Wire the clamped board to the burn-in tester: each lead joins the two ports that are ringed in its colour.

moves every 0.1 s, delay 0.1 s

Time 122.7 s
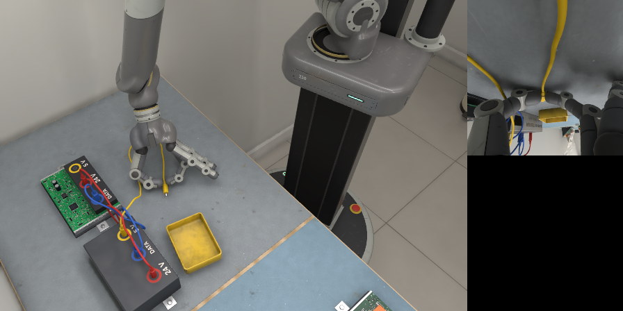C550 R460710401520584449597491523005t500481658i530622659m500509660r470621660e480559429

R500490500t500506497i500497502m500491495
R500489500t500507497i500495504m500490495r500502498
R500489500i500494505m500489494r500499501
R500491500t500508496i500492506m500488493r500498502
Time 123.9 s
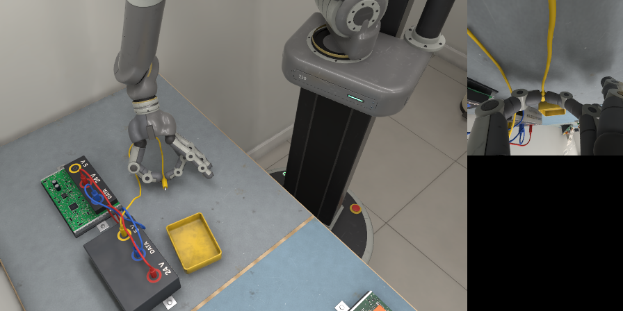C550 R460703400520584449597491523004t500482658i530608670m500509661r470605671e484554429

R498489500500502498500i500494503r500495502
R495486501499507497500i500496502r500498501
R493485502499513494500i500496502r500498501
R492485503499519490500t500513492i500496502m500480487r500496501
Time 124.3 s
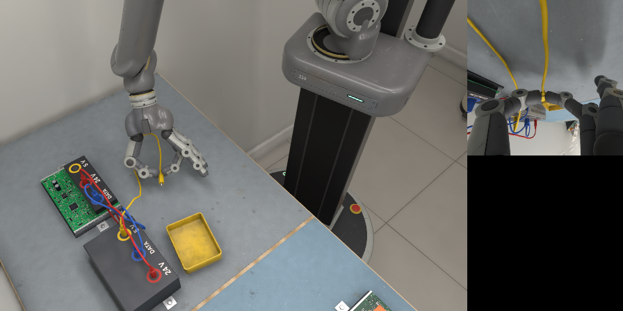C550 R459698401518583447598488515004t500482658i530600674m500509661r470601674e486551430

R490485504498524487500t500514492i500497501m500479486r500497501
R490486504497527484500m500478485r500498501
R489487504497528483500t500515491i500501499r500501499
R488488504497527483500i500504498m500477484r500503499
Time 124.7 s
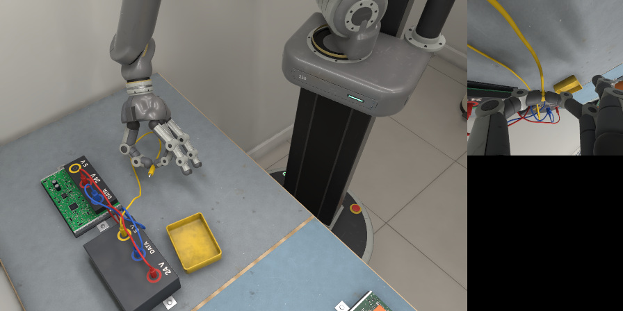C550 R454691402514578438592467479004t500482659i530597675m500509661r470597675e487549435

R488489504496527482500i500505498m500476483r500504498
R487490505496527482500t500516490i500504498r500504498
R486490506496526482500i500503498m500475482r500503498
R486490506496526481500t500517489
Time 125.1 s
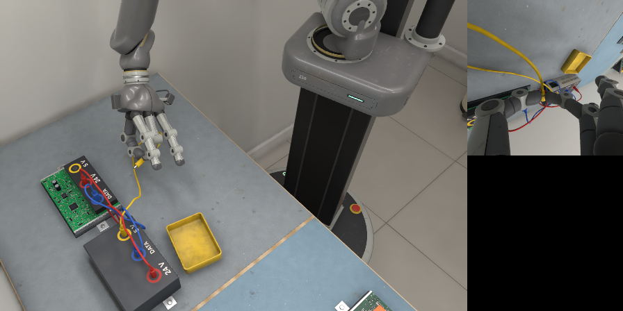C550 R449686404507572431564443448004t500482659i530601673m500509661r470601673e486548440

R486492506496526481500m500474481
R485492505495525481500
R485493506495525481500t500518488i500499501m500473480r500499501
R485494506495526480500m500472479
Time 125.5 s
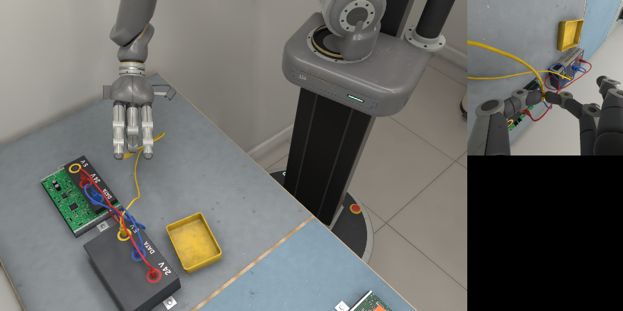C550 R441682406498566425514426435004t500482659i530603672m500509661r470603672e486549447

R485495506494526480500
R485495506494525481500t500519487i500498501m500471478r500498501
R485496506494525481500
R485497506493526481500t500520486i500498501m500470476r500498501
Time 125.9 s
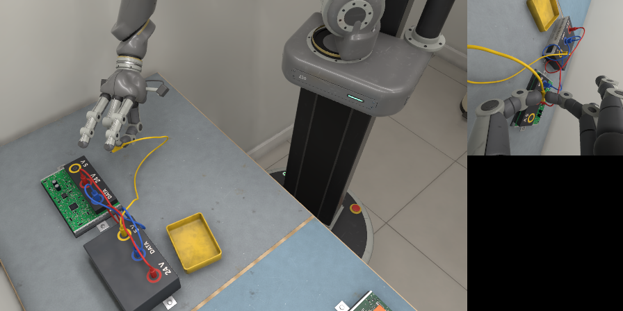C550 R435680409489562422472423442004t500482659i530601673m500509661r470601673e486549450

R485498507492526481500
R484499507492525481500t500521485i500498501m500469475r500498501
R484500506492525482500
R484501506492526483500t500522485i500497501m500468474r500497501
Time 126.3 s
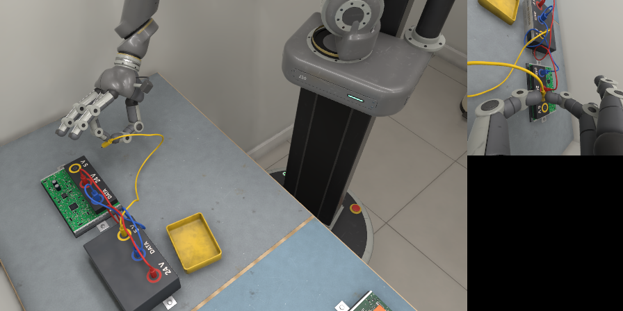C550 R427679411476559423433433470004t500482659i530600674m500509661r470600674e485550455

R485502506491526483500
R485503506490526483500t500523484i500498501m500467473r500498501
R485505506489526483500
R485507505489525484500t500523483i500498501m500466471r500498501
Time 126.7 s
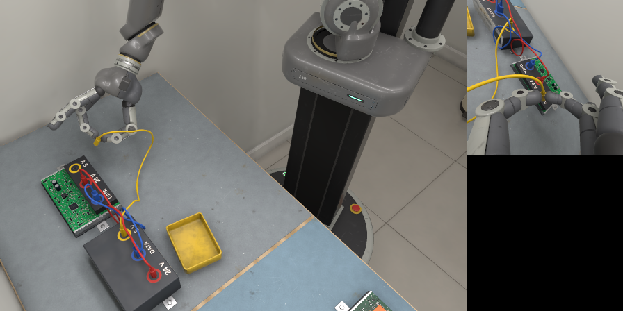C550 R420681414461557427412453510004t500482659i530597675m500509661r470597675e485550458

R486508505488526485500
R487510503487526486500
R489511502487525487500
R491511500488523488500t500524483m500464471
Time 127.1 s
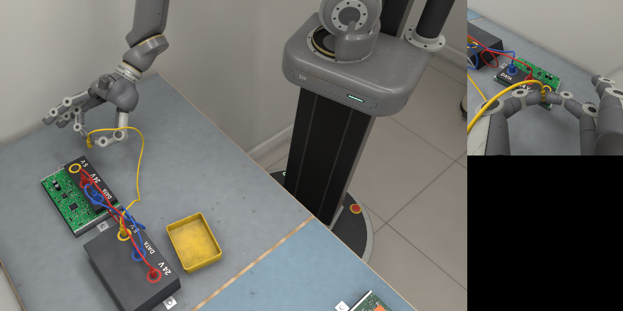C550 R413685416447554435416480551004t500482659i530595676m500509661r470595676e484553462

R494510499489520490500
R497507499492513494500
R499505500496508497500
R499502500t500524483i500498501m500465471r500498501
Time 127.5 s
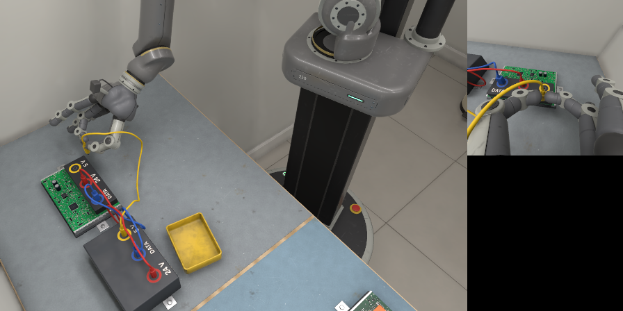C550 R411689416438553442432500573004t500482659i530595676m500509661r470595676e481558465

R500500499t500521486i500495502m500469476r500495502
Rt500518489i500491503m500474482r500492503
Rt500515491i500494502m500478486
Rt500514492i500499500m500480487r500499500
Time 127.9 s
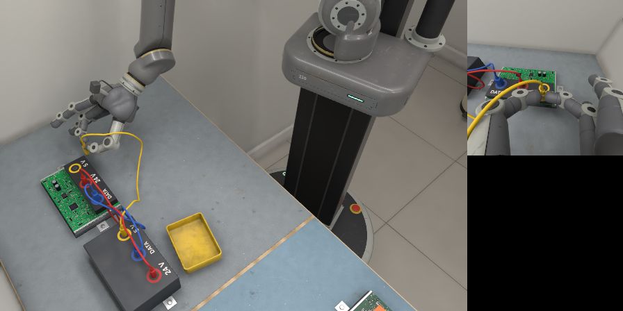C550 R411689416438553443432500573004t500482660i530589678m500509662r470589678e481558465

Ri500504499r500503499
Ri500505499r500505498
hold
R499500499
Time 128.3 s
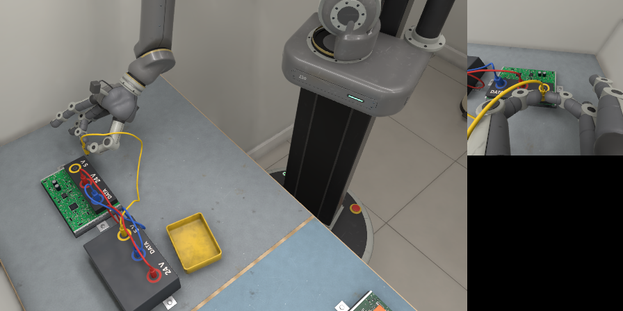C550 R411689416438553443432500573004t500482660i530593677m500509662r470592677e481558465

R495501497i500501499r500502499
R491502493499499500500
R486503489499498499500
R483504487500497499500
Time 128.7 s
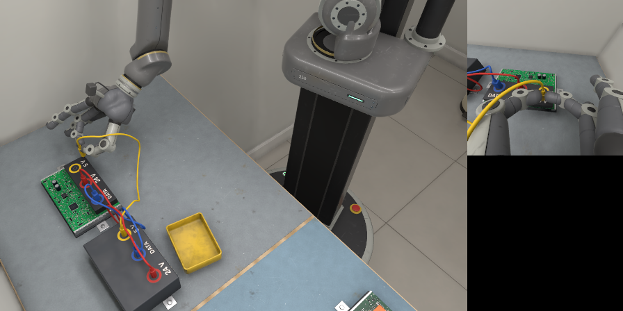C550 R407690413439553441431501572004t500482660i530594676m500509662r470594676e480560464

R485507488
R490510492500499499500
R495510497
R499509500
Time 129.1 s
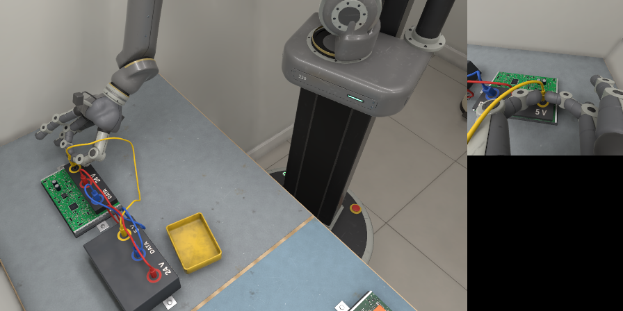C550 R402694409441554440429501570004t500482660i530594676m500509662r470594676e477564463

R501506500
Rt500515491m500477485
Rt500517489i500501500m500474482r500501500
Rt500519487m500471478
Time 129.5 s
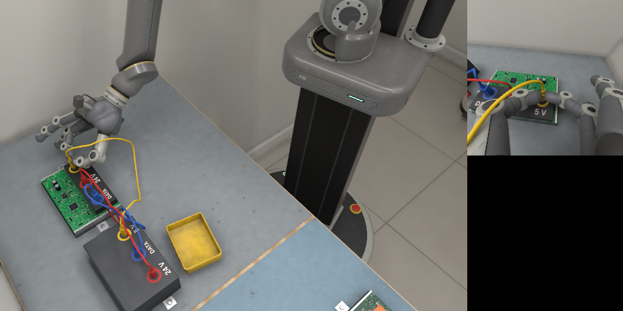C550 R402695409441554440429501570004t500482660i530594676m500509662r470594676e476565463

Rt500521485m500468475
Rt500523484m500466472
Rt500525482m500463469
hold
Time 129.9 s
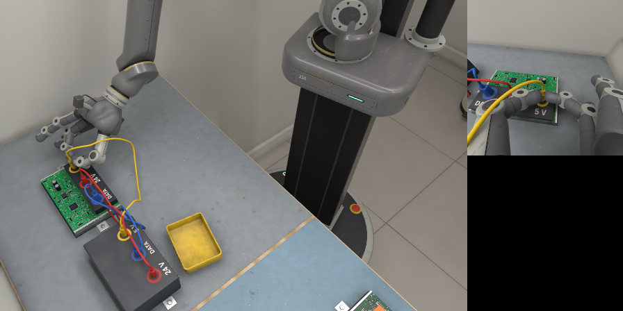C550 R402695409441554440429501570004t500482660i530595676m500509662r470595676e476566463

Rm500463468
Rt500526481
hold
hold
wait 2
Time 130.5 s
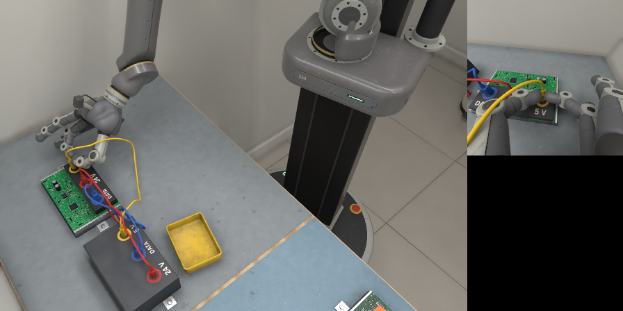C550 R402695409441554440429501570003t500482660i530595676m500509662r470595676e476566463

hold
hold
hold
hold
